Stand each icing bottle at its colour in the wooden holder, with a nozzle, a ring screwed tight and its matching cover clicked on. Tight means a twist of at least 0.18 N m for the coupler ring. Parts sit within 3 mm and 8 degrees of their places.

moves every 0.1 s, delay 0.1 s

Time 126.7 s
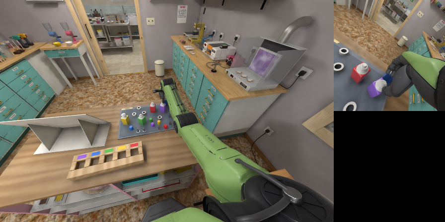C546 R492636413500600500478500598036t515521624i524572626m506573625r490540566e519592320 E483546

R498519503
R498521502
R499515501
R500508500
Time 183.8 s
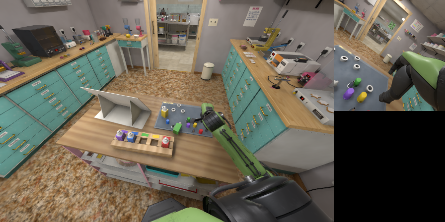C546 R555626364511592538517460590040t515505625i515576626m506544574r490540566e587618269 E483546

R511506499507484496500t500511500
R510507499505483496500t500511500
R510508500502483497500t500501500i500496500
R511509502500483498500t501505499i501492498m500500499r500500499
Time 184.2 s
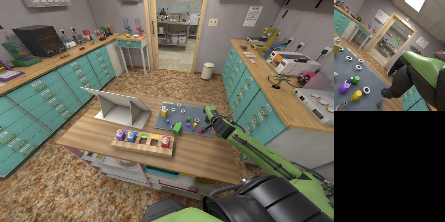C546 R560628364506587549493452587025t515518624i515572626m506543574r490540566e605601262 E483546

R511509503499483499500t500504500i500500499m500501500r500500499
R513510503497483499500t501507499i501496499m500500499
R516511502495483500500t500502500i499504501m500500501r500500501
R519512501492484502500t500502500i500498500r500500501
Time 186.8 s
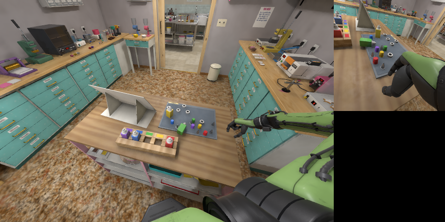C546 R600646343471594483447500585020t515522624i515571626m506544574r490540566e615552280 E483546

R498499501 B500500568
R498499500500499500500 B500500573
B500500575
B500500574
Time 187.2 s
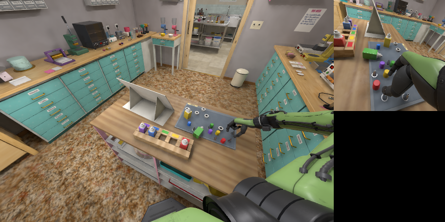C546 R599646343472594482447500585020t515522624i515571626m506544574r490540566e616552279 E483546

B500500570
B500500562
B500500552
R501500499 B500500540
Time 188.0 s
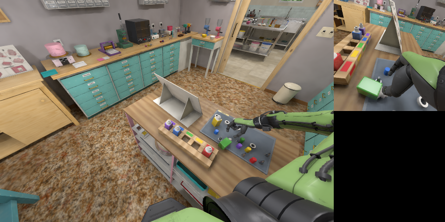C546 R600646343472594482447500585020t515522624i515571626m506544574r490540566e614552282 E483546

hold
hold
hold
R500501500
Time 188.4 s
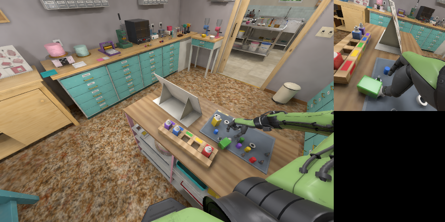C546 R600646343472594482447500585020t515522624i515571626m506544574r490540566e614552282 E483546

R501502499500501500500
R501504499500502499500
R500504498501502498500
R500505498
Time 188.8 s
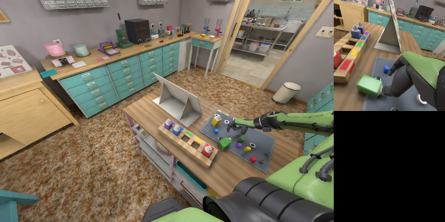C546 R600647343472594483448500586020t515522624i515571626m506544574r490540566e614552282 E483546

R501505498501500498500
R501505499501499498500
R500504499502500498500
R500505498502500498500
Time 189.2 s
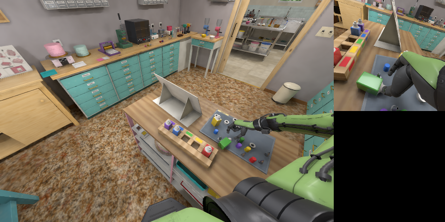C546 R601649342475595484448500585020t515522624i515571626m506544574r490540566e614553281 E483546

R501505498501500498500
R501505498501500498500
R500505499501500497500
R500505499501500497500
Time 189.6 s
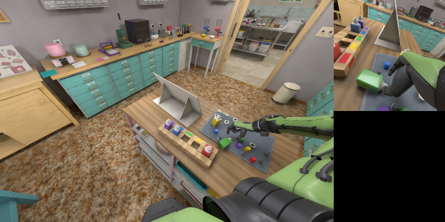C546 R601651341477596486448500586020t515522624i515571626m506544574r490540566e615554280 E483546

R499505499502500497500
R499506499502500498500
R500505500502500497500
R500505500502500497500
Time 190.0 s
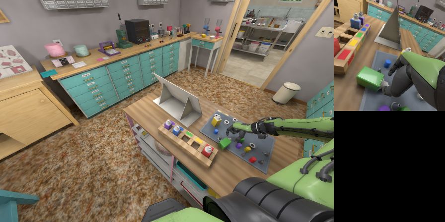C546 R601654341481598489448500586020t515522624i515571626m506544574r490540566e615554280 E483546

R499505500502500497500
R499506500502500497500
R499505500502500497500
R499505499502500496500
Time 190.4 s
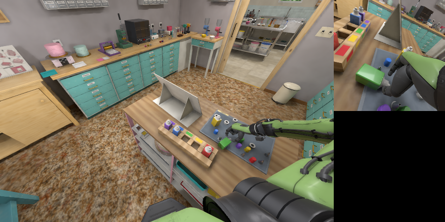C546 R601656341486599492448500586020t515522624i515571626m506544574r490540566e615554279 E483546

R499505499502500496500
R499505499502500496500
R499506500503500496500
R499505500503500496500
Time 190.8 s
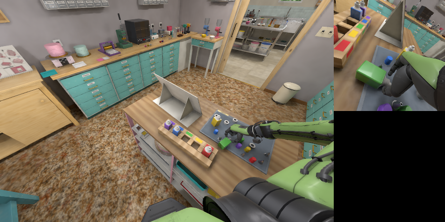C546 R601658341492600494448500586020t515522624i515571626m506544574r490540566e616555279 E483546

R499505499503500496500
R499504499502500496500
hold
hold
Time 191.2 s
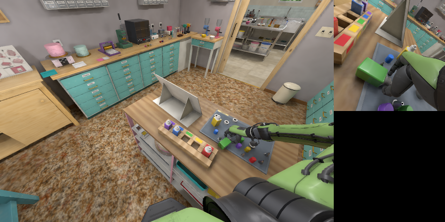C546 R601660341497600498448500586020t515522624i515571626m506544574r490540566e616556277 E483546

hold
R500500500t500505500i500494500
hold
Ri500494500
Rt500504500i500494500
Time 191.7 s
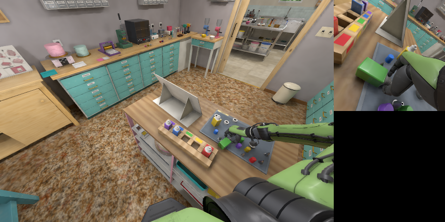C546 R601661341497600498448500586015t515525624i515567626m506544574r490540566e616556278 E483546

Rt500504500i500494500
Rt500504500i500493500
Rt500506499i501492498m500500499r500500499
Rt501514496i502485494m500500497r500500497
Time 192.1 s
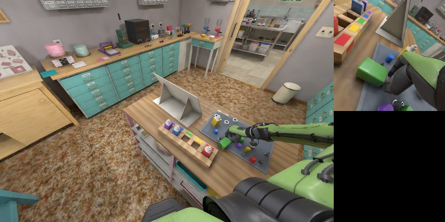C546 R601661341497600498448500586011t515528625i515563627m506544574r490540566e616556277 E483546

Rt502522493i504478491
Ri504480492m500500497r500500497
Rt502522493i504478492m500500497r500500497
Rm500500497
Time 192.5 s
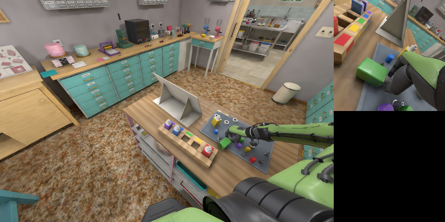C546 R601661341497600498448500586009t515529624i516561626m506544572r490540563e616556277 E483546

Rm500500497r500500497
hold
Rm500500497r500501497
hold
hold
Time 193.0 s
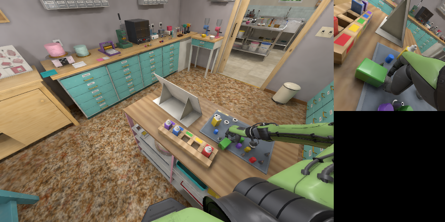C546 R601661341497600498448500586009t515529624i517561626m506544568r490541559e616556277 E483546

Rm500500497r500501498
R499499500
hold
Rt503522492m500501498r500501499
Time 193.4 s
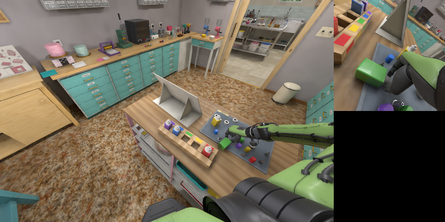C546 R601660341497600498448500586009t515529624i517561626m506544564r490542556e616556278 E483546

hold
hold
R500497500499500502500
R501495501498500505500
R501493501497500505500
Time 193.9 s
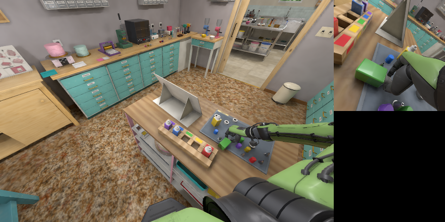C546 R601660341496600497448500586009t515529624i517561626m506545562r490543556e616556278 E483546

R501493500497500505500
R500493500497500505500
R501493500497500505500
R501492500497500505500
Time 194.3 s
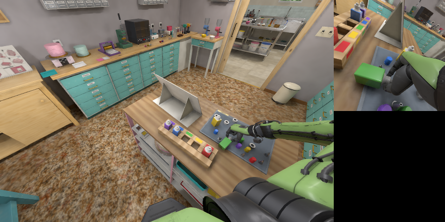C546 R601657341489599494448500586009t515529624i517561626m506545562r490543556e616555278 E483546

R500492500497500504500
R500492500497500504500t504521494
R500493500497500504500
R501493500497500504500
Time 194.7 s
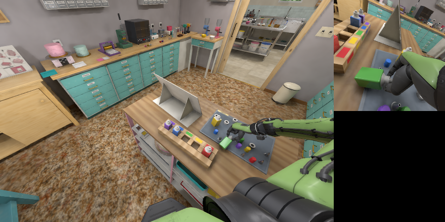C546 R601654341482598489448500586009t515530624i517561626m506545562r490543556e615554280 E483546

R500493500498500504500
R500493500498500504500
R500493500498500504500
R500492500497500503500
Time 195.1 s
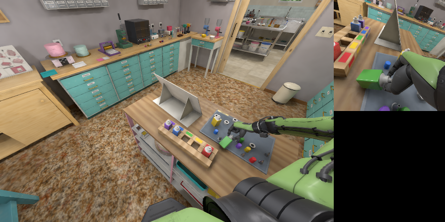C546 R601652341477596486448500586008t516530624i517561626m506545562r490543556e615554280 E483546

R500493500497500503500
R500493500498500504500
R500493499498500504500
R500493499498500503500
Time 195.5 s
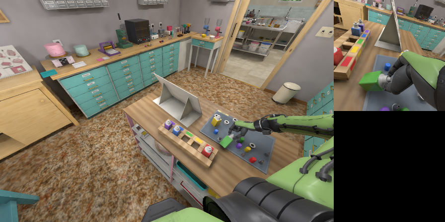C546 R601649341472595483448500586008t517530624i517561626m506545562r490543556e615553281 E483546

R500493500498500503500
R499492500498500503500
R499492500498500504500
R499492499498500503500
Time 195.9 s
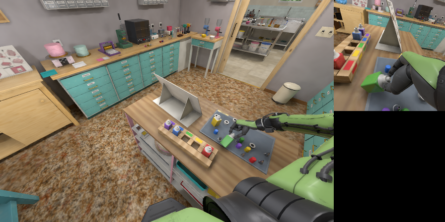C546 R601646341468593481449500586008t517530624i517560626m506545562r490543556e615553281 E483546

R500493499498500503500
R499493499498500503500
R499493499498500503500
R498493499498500503500
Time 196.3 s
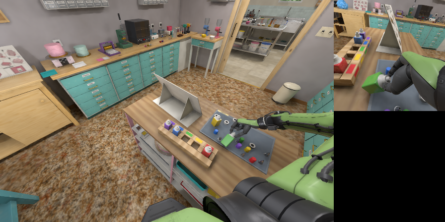C546 R601643340464591478449500586008t517530624i517560626m506545562r490543556e614553281 E483546

R498493499498500503500
R498493498498500504500
R497494498498500504500
R498497498
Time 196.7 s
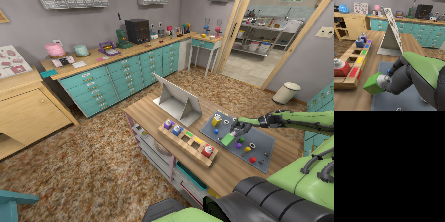C546 R600640340459588476448500586008t517530624i517560626m506545562r490543556e614553281 E483546

hold
hold
hold
R500497501504496499500
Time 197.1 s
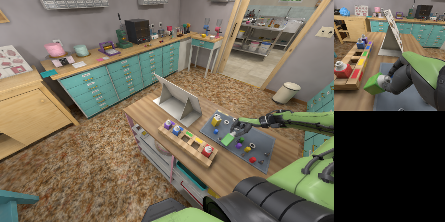C546 R599639339458587475449500586008t517530624i517560626m506545562r490543556e615553281 E483546

R501496502509492499500
R502495502511490499500
R503496501511490498500
R503496502510490498500
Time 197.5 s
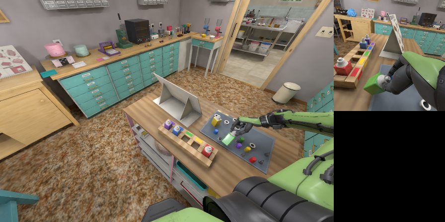C546 R600638340461590480441492580008t517530624i517560626m506545562r490543556e615553280 E483546

R502496502510490497500
R501496502510490497500
R501497501510490497500
R501498501509490497500
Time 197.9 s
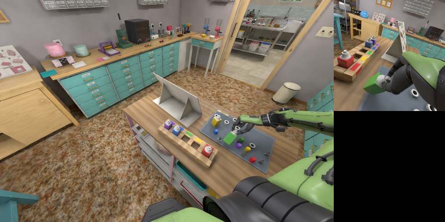C546 R601637341468594489429484569008t517530624i517560626m506545562r490543556e615553280 E483546

R501498502509490496500
R501499503509490495500
R501499503508490495500
R500500503508490495500
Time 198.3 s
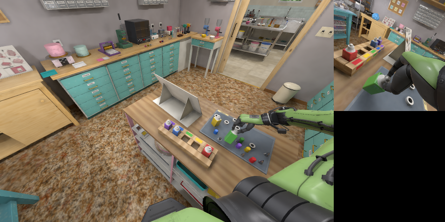C546 R602637343475597498419480555008t517530624i517560626m506545562r490543556e615552281 E483546

R500500503508491495500
R500501503507491495500
R500502503507491495500
R499502503506491494500
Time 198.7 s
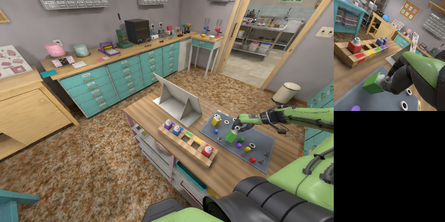C546 R603637344482598506411481541008t517530624i517560626m506545562r490543556e614551282 E483546

R499503503506491494500
R499503504506492494500
R500504504506492494500
R500504504505492494500
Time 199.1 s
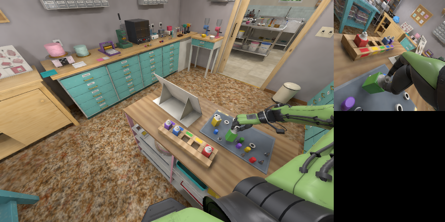C546 R603639346489599513405486527008t517530624i517560626m506545562r490543556e613550285 E483546

R499504503505493494500
R499504504505494494500
R499504503504494495500
hold
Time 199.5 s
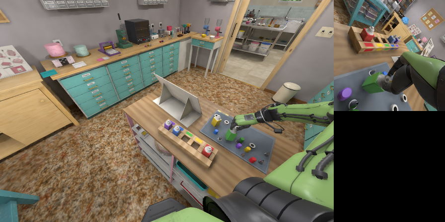C546 R603641348496598520402493516008t517530624i517560626m506545562r490543556e611548287 E483546

Rt501521492
R500499500500500500500
hold
R500500500
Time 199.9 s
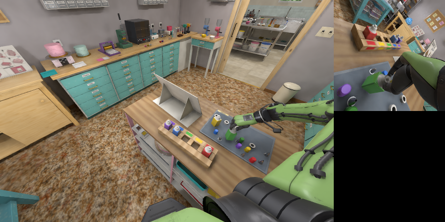C546 R603642348498598522401495513008t517530624i517560626m506545562r490543556e611548288 E483546

R499502499502499500500
R499504498504498499500
R499505498504498499500
R499505498504498499500
